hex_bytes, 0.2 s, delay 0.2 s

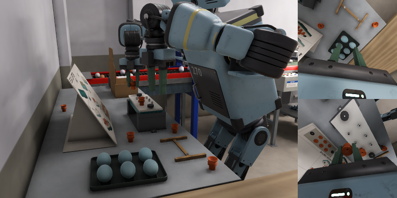R -77 231 1097, -1 100 -1, 99 0 -17, 28. L 23 165 715, 0 100 0, 62 0 -79, 38. Base. Camera 404, 0 27 96, 100 2 0

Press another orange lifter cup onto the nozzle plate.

81980F87B7FB8067F1FFB800800800800800800A75800800800
